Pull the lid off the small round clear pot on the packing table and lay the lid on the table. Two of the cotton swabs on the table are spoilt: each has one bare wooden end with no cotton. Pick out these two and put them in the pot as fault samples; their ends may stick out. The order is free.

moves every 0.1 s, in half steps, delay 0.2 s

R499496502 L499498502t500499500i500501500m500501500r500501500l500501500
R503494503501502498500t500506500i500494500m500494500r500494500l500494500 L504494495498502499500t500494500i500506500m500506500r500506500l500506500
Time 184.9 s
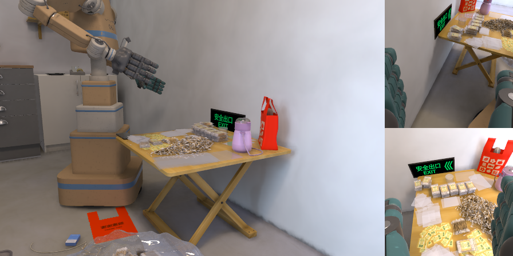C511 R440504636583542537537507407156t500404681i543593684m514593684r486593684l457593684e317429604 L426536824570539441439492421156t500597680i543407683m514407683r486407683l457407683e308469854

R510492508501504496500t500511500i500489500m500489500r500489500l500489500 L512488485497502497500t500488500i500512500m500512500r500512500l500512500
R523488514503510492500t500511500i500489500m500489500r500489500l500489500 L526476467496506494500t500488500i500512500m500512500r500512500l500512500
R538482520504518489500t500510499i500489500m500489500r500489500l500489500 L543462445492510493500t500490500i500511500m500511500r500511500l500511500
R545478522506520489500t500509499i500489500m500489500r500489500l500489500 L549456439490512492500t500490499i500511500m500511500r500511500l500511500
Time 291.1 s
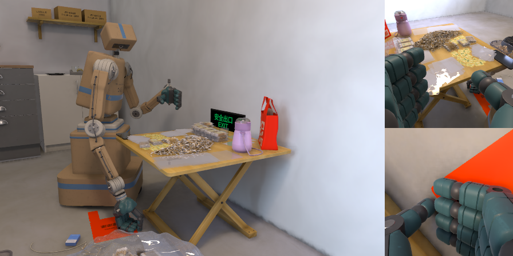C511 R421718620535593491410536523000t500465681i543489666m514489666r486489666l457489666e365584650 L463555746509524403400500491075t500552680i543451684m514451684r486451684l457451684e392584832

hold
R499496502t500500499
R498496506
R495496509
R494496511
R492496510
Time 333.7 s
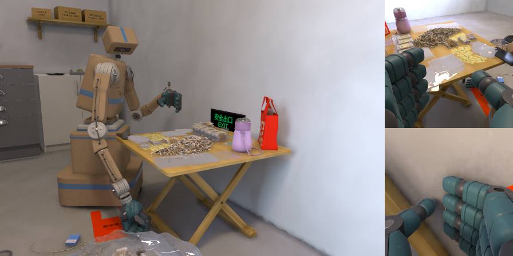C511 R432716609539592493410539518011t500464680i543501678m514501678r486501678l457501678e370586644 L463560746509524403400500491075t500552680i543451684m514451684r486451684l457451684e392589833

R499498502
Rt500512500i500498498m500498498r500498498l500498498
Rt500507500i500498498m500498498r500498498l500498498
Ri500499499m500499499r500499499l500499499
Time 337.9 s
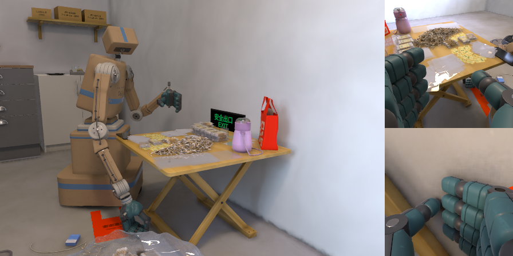C511 R432717609539592493410540518003t500471681i543500676m514500676r486500676l457500676e371587644 L463560746509524403400500491075t500552680i543451684m514451684r486451684l457451684e392589833

Ri500501500m500501500r500501500l500501500
Ri500502501m500502501r500502501l500502501
Ri500503501m500503501r500503501l500503501
Ri500503502m500503502r500503502l500503502
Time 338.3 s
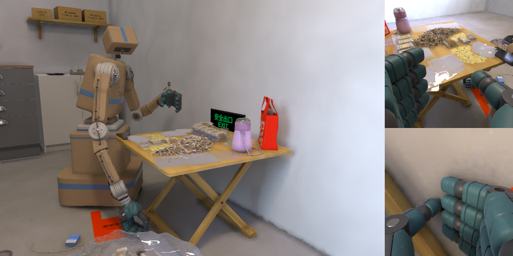C511 R432717610543590492412544517001t500472681i543499675m514499675r486499675l457499675e371587645 L463560746509524403400500491075t500552680i543451684m514451684r486451684l457451684e392589833

Ri500503502r500503502l500503502
hold
R497502501
Ri500502501r500502501l500502501
Ri500501501m500501501r500501501l500501501
hold
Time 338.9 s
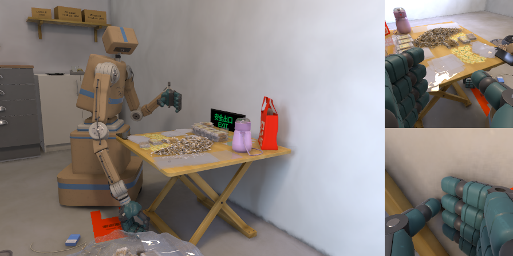C511 R432717610543590492412544517001t500472681i543499675m514499675r486499675l457499675e372587645 L463560746509523403400500491075t500552680i543451684m514451684r486451684l457451684e392589833

Ri500502501m500502501r500502501l500502501
Rt500502501
hold
Rt500502501
Rt500503501
Rt500504500
Rt500504500
Rt500505499
Rt500505499
Rt500505499
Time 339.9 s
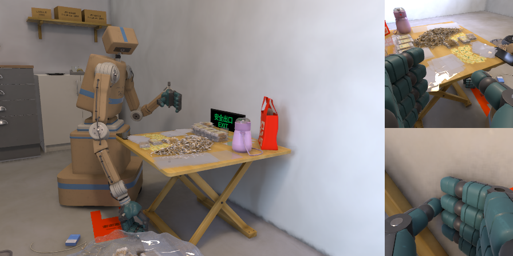C511 R432717610543590492412544517000t500477682i543499675m514499675r486499675l457499675e372587645 L463560746509524403400500491075t500552680i543451684m514451684r486451684l457451684e392589833

Rt500506499
Rt500506498
Rt500506498
Rt500507498
Rt500509497
hold
Rt500509498
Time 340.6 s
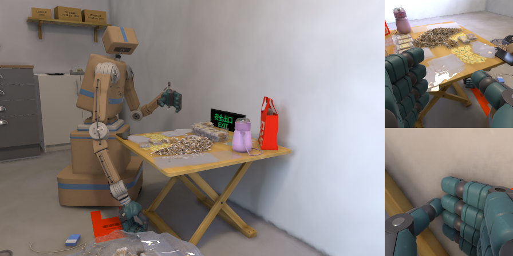C511 R432717610543590492412544517000t500479681i543499675m514499675r486499675l457499675e372587645 L463560746509524403400500491075t500552680i543451684m514451684r486451684l457451684e392589833

hold
hold
hold
Rt500511497
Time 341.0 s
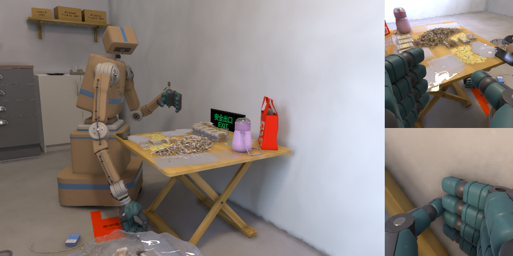C511 R433717609544590492412545517000t500482681i543500676m514500676r486500676l457500676e372587645 L463560746509524403400500491075t500552680i543451684m514451684r486451684l457451684e392589833

Rt500511496
R495502502
Rt500511496i500501501m500501501r500501501l500501501
hold
Rt500511496
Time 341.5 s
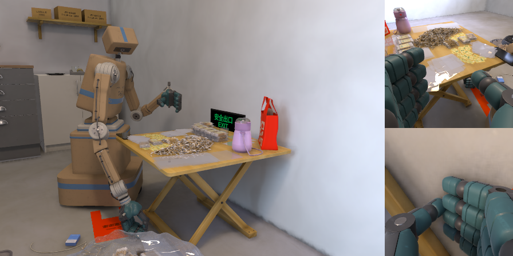C511 R433717609544589492412545517000t500483681i543501676m514501676r486501676l457501676e372587645 L463560746509524403400500491075t500552680i543451684m514451684r486451684l457451684e392589833

hold
hold
hold
Rt500496499
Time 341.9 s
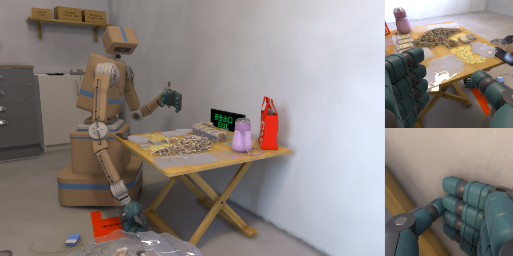C511 R433717609544589492412545517000t500484681i543501676m514501676r486501676l457501676e372587645 L463560746509524403400500491075t500552680i543451684m514451684r486451684l457451684e392589833

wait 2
Rt500496499
Rt500494500i500502501m500502501r500502501l500502501
Rt500494500
Rt500493501
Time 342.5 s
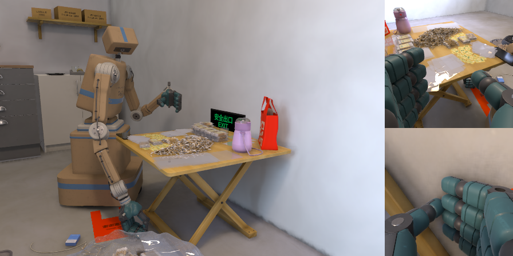C511 R433717609543590492412544517000t500479680i543499676m514499676r486499676l457499676e372587645 L463560746509524403400500491075t500552680i543451684m514451684r486451684l457451684e392589833

Rt500493500m500502501r500502501
Rt500493500
hold
hold
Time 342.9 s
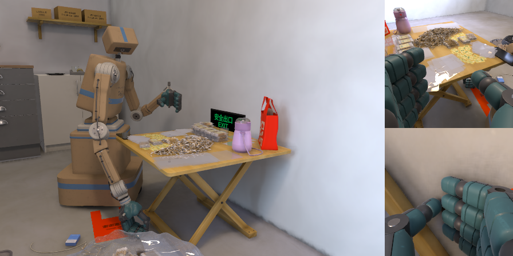C511 R433717609543590492412544517001t500473680i543499675m514499675r486499675l457499675e372587645 L463560746509524403400500491075t500552680i543451684m514451684r486451684l457451684e392589833

hold
R492500504499500497500
R490500505498500493500
R486500504497500490500i500502501
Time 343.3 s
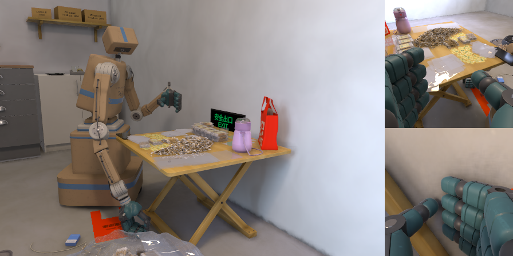C511 R433717609544590492412544517005t500468680i543499675m514499675r486499675l457499675e372587645 L463560746509524403400500491075t500552680i543451684m514451684r486451684l457451684e392589833

R486500504497500490500
R489498502498500495500
hold
hold
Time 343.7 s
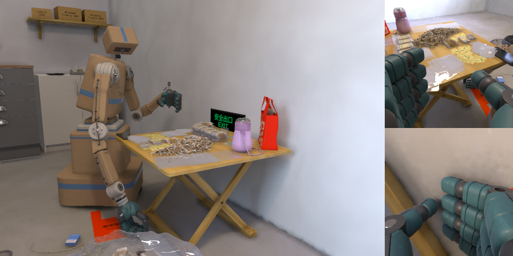C511 R431717610550586490415551517005t500468680i543499675m514499675r486499675l457499675e371588646 L463560746509524403400500491075t500552680i543451684m514451684r486451684l457451684e392589833

hold
Ri500497498m500497498r500497498l500497498
hold
Ri500496497m500496497r500496497l500496497
Ri500498499m500498499r500498499l500498499
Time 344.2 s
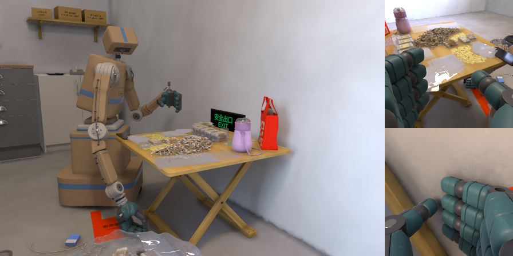C511 R430717610550586490415551517004t500468680i543498675m514498675r486498675l457498675e370588646 L463560746509524403400500491075t500552680i543451684m514451684r486451684l457451684e392589833

R500496500t500501500i500501500m500501500r500501500l500501500
hold
hold
hold
hold
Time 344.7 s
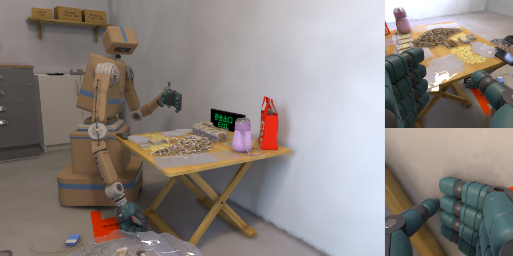C511 R430717610550586490415551516003t500468680i543497673m514497673r486497673l457497673e370588646 L463560746509524403400500491075t500552680i543451684m514451684r486451684l457451684e392589833

R504496499501500498500
R509498499
R507500498501500498500
R503500499
R503500499i500500501m500500501r500500501l500500501
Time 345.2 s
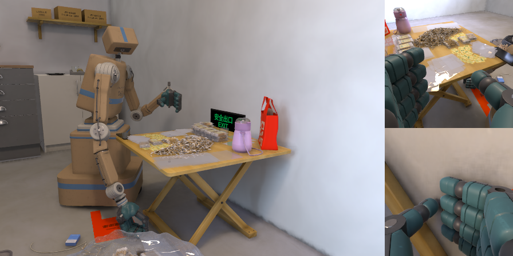C511 R432718610551586490416551516003t500468680i543497673m514497673r486497673l457497673e373588646 L463560746509524403400500491075t500552680i543451684m514451684r486451684l457451684e392589833

hold
hold
Ri500503502m500503502r500503502l500503502
Ri500504503m500504503r500504503l500504503
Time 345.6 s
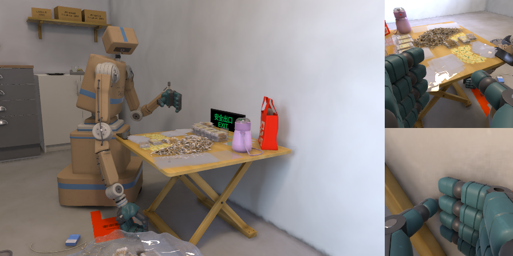C511 R431718610551586490416552517001t500468680i543495672m514495672r486495672l457495672e376588647 L463560746509524403400500491075t500552680i543451684m514451684r486451684l457451684e392589833

Rt500503501i500505503m500505503r500505503l500505503
hold
Rt500503501i500505503m500505503r500505503l500505503
Rt500504501i500505503m500505503r500505503l500505503
Rt500504501
Rt500505500
Rt500506500
Rt500506499
Rt500506499
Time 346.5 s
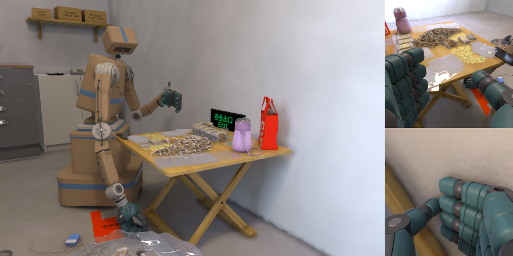C511 R432718609551586490416552517000t500474682i543496673m514496673r486496673l457496673e376588647 L463560746509523403400500491075t500552680i543451684m514451684r486451684l457451684e392589833

Rt500507499
Rt500507499
Rt500508498
Rt500509497
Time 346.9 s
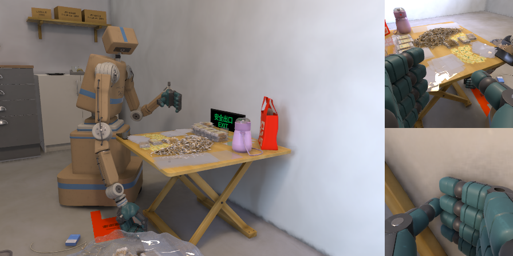C511 R432718609551585490416552517000t500478682i543497673m514497673r486497673l457497673e376588647 L463560746509523403400500491075t500552680i543451684m514451684r486451684l457451684e392589833

R500498500t500509497i500503502m500503502r500503502l500503502
R500496500t500509497
R500496500t500509496i500502501m500502501r500502501l500502501
R500494500t500509497m500501501
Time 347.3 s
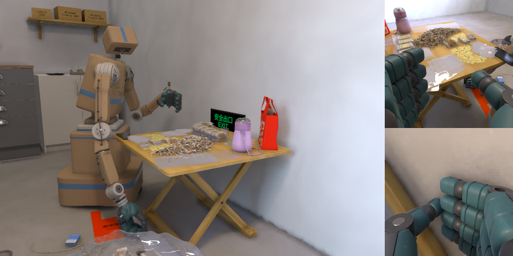C511 R432717609551585490416552516000t500480681i543498674m514498674r486498674l457498674e374588646 L463560746509523403400500491075t500552680i543451684m514451684r486451684l457451684e392589833

R499492502i500501501r500501501l500501501
R497490501r500501501
R497488501t500508498i500501501m500501501r500501501l500501501
R500486500t500507498i500501501m500501501r500501501l500501501
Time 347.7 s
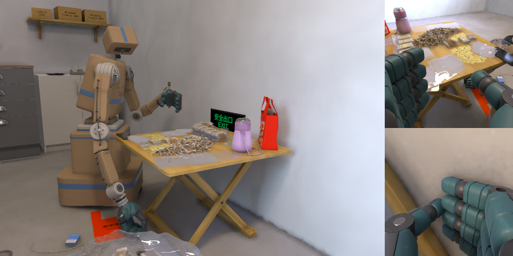C511 R432717609551586490416552517000t500483680i543500675m514500675r486500675l457500675e371588646 L463560746509524403400500491075t500552680i543451684m514451684r486451684l457451684e392589833

R500484500i500501501m500501501r500501501l500501501
R500484500t500504499i500501501m500501501r500501501l500501501
R498486499t500501500i500502501m500502501r500502501l500502501
Rt500500499
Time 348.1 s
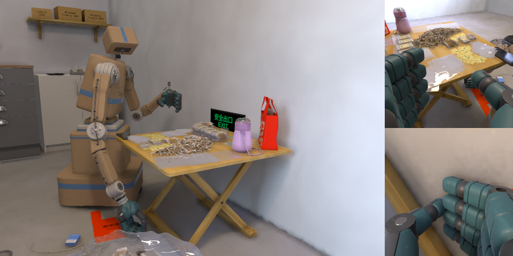C511 R432715609551586491416552517000t500484680i543501676m514501676r486501676l457501676e367587645 L463559746509524403400500491075t500552680i543451684m514451684r486451684l457451684e392589833

Rt500499500
hold
hold
hold
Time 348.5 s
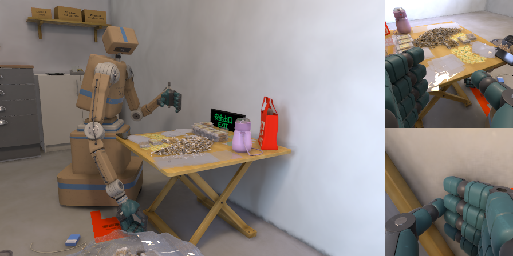C511 R432714609551586491416552517000t500483681i543503677m514503677r486503677l457503677e366587645 L463560746509524403400500491075t500552680i543451684m514451684r486451684l457451684e392589833

hold
R499498502
R497498501
hold
hold
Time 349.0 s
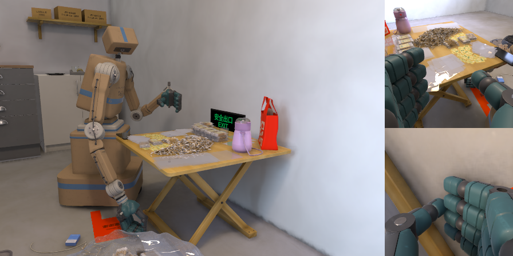C511 R432714609551586491416552517000t500483681i543503677m514503677r486503677l457503677e366587645 L463560746509524403400500491075t500552680i543451684m514451684r486451684l457451684e392589833

hold
Rt500497499
hold
Rt500497499
Rt500496499
Rt500495500
Rt500495500
Rt500494501
Rt500494501
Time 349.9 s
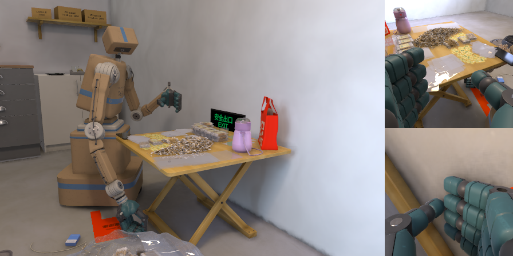C511 R432714609551586491416552517000t500477680i543503677m514503677r486503677l457503677e366587645 L463560746509524403400500491075t500552680i543451684m514451684r486451684l457451684e392589833

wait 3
Ri500497498m500497498r500497498l500497498
Ri500495498m500495498r500495498l500495498
Rt500499500i500495498m500495498r500495498l500495498
Ri500497498m500497498r500497498l500497498
hold
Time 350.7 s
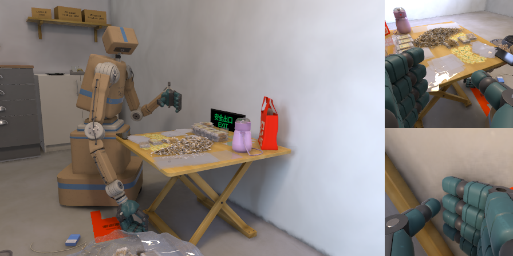C511 R432714609551586491416552517001t500472681i543498675m514498675r486498675l457498675e366587645 L463560746509524403400500491075t500552680i543451684m514451684r486451684l457451684e392589833

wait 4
R497500503
R493506502
R493508502
R495506502
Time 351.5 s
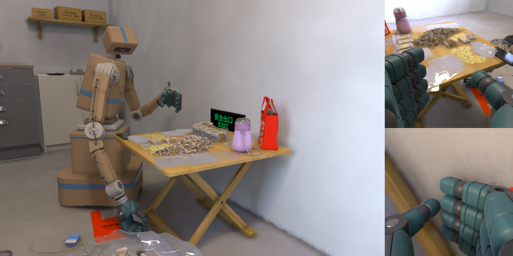C511 R431715610551586491416552517000t500471681i543497674m514497674r486497674l457497674e366587645 L463560746509524403400500491075t500552680i543451684m514451684r486451684l457451684e392589833

R495504502
hold
hold
hold
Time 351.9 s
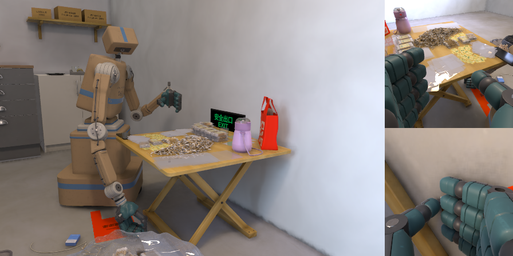C511 R430717610551586491416552517000t500471681i543497674m514497674r486497674l457497674e370588646 L463560746509524403400500491075t500552680i543451684m514451684r486451684l457451684e392589833

hold
hold
R501494498
hold
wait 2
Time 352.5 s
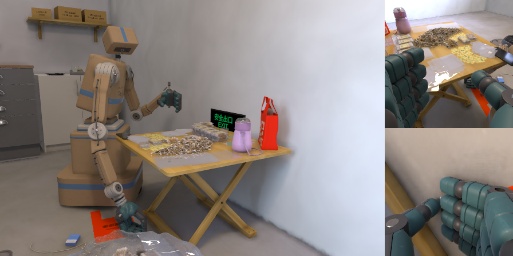C511 R430717610551586491416552517000t500471681i543497674m514497674r486497674l457497674e370588646 L463560746509524403400500491075t500552680i543451684m514451684r486451684l457451684e392589833

R503496499
R507496498500496500500
R508496496500494500500
R506498496500496500500
hold
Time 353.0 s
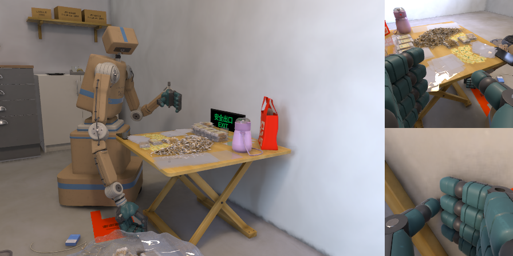C511 R431717610551586491416552516000t500471681i543497674m514497674r486497674l457497674e371588646 L463560746509524403400500491075t500552680i543451684m514451684r486451684l457451684e392589833

R503498499500498500500
hold
R502496501
hold
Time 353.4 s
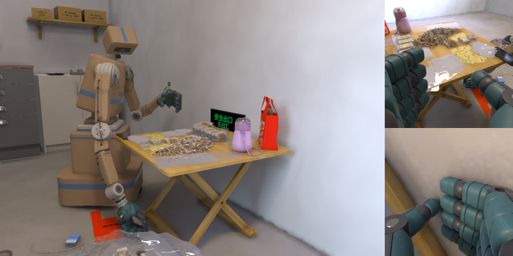C511 R432718609551586493415552514000t500471681i543497674m514497674r486497674l457497674e376587646 L463560746509524403400500491075t500552680i543451684m514451684r486451684l457451684e392589833

Ri500500501m500500501r500500501l500500501
Rt500511500
Ri500501502m500501502r500501502l500501502
Rt500511500
Rt500508499i500502501m500502501r500502501l500502501
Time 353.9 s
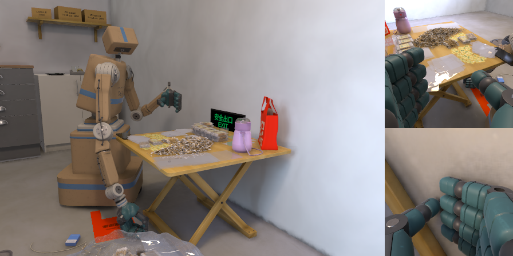C511 R432718609551586493415552513000t500473681i543497674m514497674r486497674l457497674e377587646 L463560746509524403400500491075t500552680i543451684m514451684r486451684l457451684e392589833

Rt500511499i500502501m500502501r500502501l500502501
Rt500513497i500502500m500502500r500502500l500502500
Rt500514496i500502499m500502499r500502499l500502499
Rt500516494i500500498m500500498r500500498l500500498
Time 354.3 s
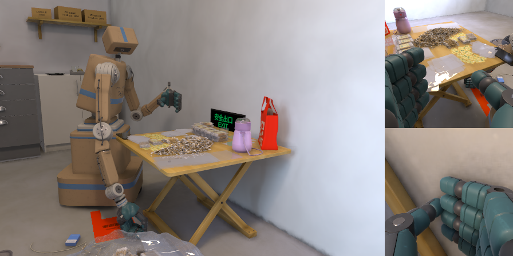C511 R432717609551586493416552513000t500481682i543498675m514498675r486498675l457498675e377587646 L463560746509524403400500491075t500552680i543451684m514451684r486451684l457451684e392589833

Rt500516493i500498498m500498498r500498498l500498498
Rt500516493i500495498m500495498r500495498l500495498
Rt500514493i500493498m500493498r500493498l500493498
Ri500494499m500494499r500494499l500494499
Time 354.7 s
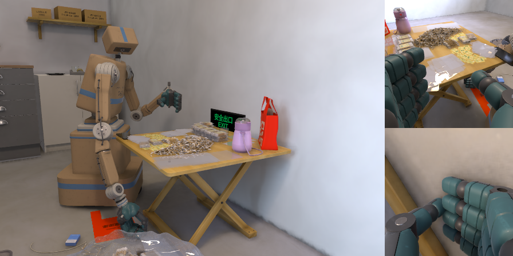C511 R433717609552585493416552513000t500483681i543500674m514500674r486500674l457500674e377587646 L463560746509524403400500491075t500552680i543451684m514451684r486451684l457451684e392589833

Rt500513494i500494499m500494499r500494499l500494499
Rt500514493i500493498m500493498r500493498l500493498
R499498502499500502500
R499498502497500501500
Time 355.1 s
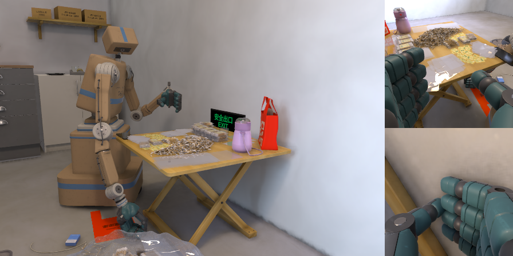C511 R432717609551585493416552513000t500482681i543498675m514498675r486498675l457498675e377587646 L463560746509523403400500491075t500552680i543451684m514451684r486451684l457451684e392589833

R499494502493500502500t500503499i500501498m500501498r500501498l500501498
R501492503489500500500t500506499i500503499m500503499r500503499l500503499
R499490502489500500500t500509499i500505500m500505500r500505500l500505500
R499490504489500502500i500503499m500503499r500503499l500503499
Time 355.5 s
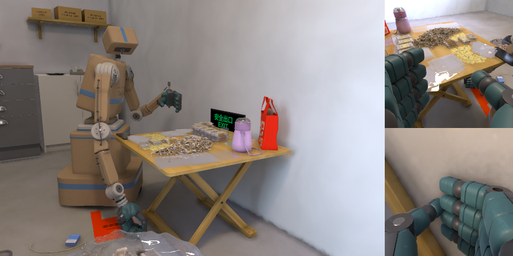C511 R432717609550586491415551512000t500481681i543497675m514497675r486497675l457497675e373588646 L463560746509524403400500491075t500552680i543451684m514451684r486451684l457451684e392589833

R497492503487500502500t500503499i500500499m500500499r500500499l500500499
Rt500500499i500497499m500497499r500497499l500497499
R497496501i500495500m500495500r500495500l500495500
Ri500495500m500495500r500495500l500495500
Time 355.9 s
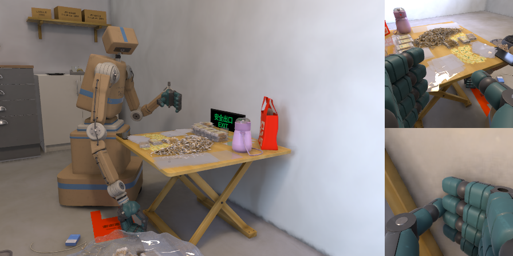C511 R432716609549585483414551508000t500485681i543501673m514501673r486501673l457501673e367588647 L463559746509524403400500491075t500552680i543451684m514451684r486451684l457451684e392589833

R502494501i500495500m500495500r500495500l500495500
Rt500502499
Ri500499500m500499500r500499500l500499500
Rt500503499i500501499m500501499r500501499l500501499
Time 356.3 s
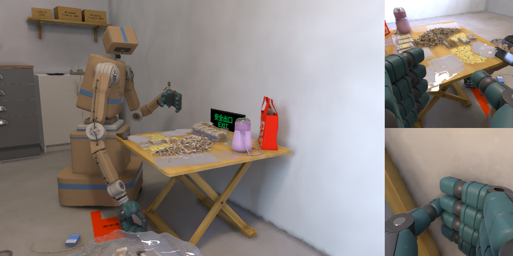C511 R432716609549585483414551507000t500481681i543497674m514497674r486497674l457497674e367588648 L463560746509524403400500491075t500552680i543451684m514451684r486451684l457451684e392589833

hold
hold
hold
R498486499493488502500
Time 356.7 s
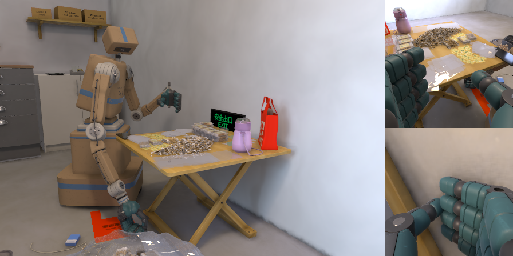C511 R432716609549585482414551507000t500480681i543497674m514497674r486497674l457497674e367588648 L463560746509524403400500491075t500552680i543451684m514451684r486451684l457451684e392589833

R496476499485472505500
R493468495478454509500
R492464497471440511500
R492466497464430513500
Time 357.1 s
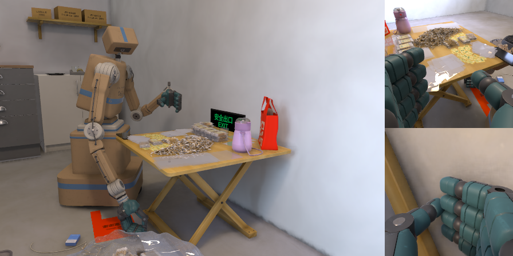C511 R431714609550585483413550495000t500481681i543498674m514498674r486498674l457498674e363587647 L463560746509524403400500491075t500552680i543451684m514451684r486451684l457451684e392589833

R494468498457422513500
R497474501456418512500
R499480502457418513500
R500484500457420513500
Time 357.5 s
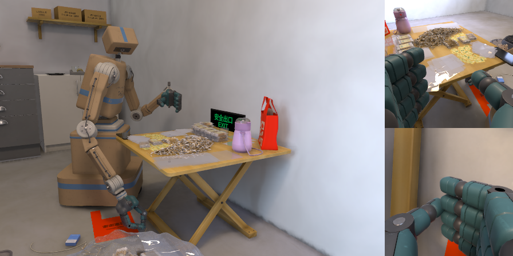C511 R430708608549586486426532441000t500481681i543498674m514498674r486498674l457498674e355584643 L463560746509524403400500491075t500552680i543451684m514451684r486451684l457451684e392589833

R501486503457418513500
R501490503458418511500
R503492503459418509500
R501496503456418510500
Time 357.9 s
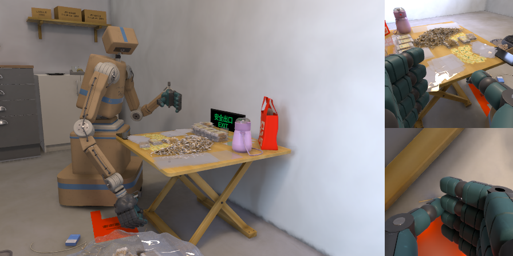C511 R430705608548587489485496401000t500481681i543498674m514498674r486498674l457498674e352582641 L463560746509524403400500491075t500552680i543451684m514451684r486451684l457451684e392589833

R505498504456418510500
R505502504457418508500
R505506504457418508500
R507508505459420509500
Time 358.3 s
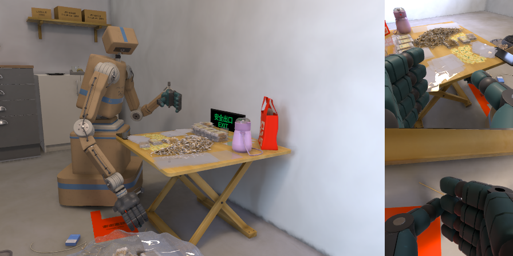C511 R431705609548587490539469413000t500481681i543498674m514498674r486498674l457498674e353582641 L463560746509524403400500491075t500552680i543451684m514451684r486451684l457451684e392589833

R509512505459422507500
R507512505468436506500
R505506504477456505500
R502500501487476502500
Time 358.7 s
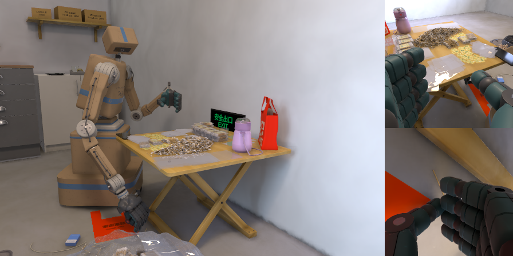C511 R432708610548587493583452471000t500481681i543498674m514498674r486498674l457498674e359584642 L463560746509524403400500491075t500552680i543451684m514451684r486451684l457451684e392589833

hold
hold
Ri500505504m500505504r500505504l500505504
Ri500511505m500511505r500511505l500511505
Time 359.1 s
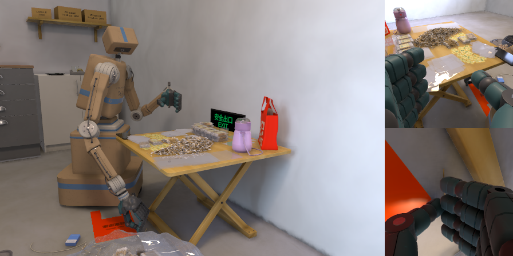C511 R433709610548587493587451488000t500481681i543498674m514498674r486498674l457498674e359584642 L463560746509524403400500491075t500552680i543451684m514451684r486451684l457451684e392589833

Ri500511505m500511505r500511505l500511505
Ri500511505m500511505r500511505l500511505
Ri500511504m500511504r500511504l500511504
Ri500510503m500510503r500510503l500510503
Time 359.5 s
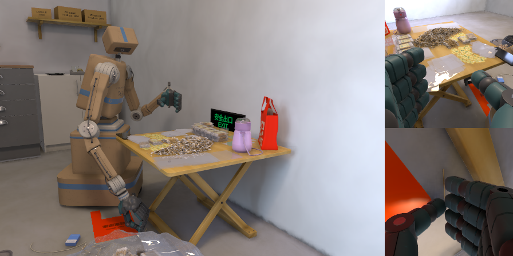C511 R433709610548587493587451488000t500482681i543508679m514508679r486508679l457508679e359584642 L463560746509524403400500491075t500552680i543451684m514451684r486451684l457451684e392589833

Ri500509502m500509502r500509502l500509502
Ri500509502m500509502r500509502l500509502
Ri500508501m500508501r500508501l500508501
hold
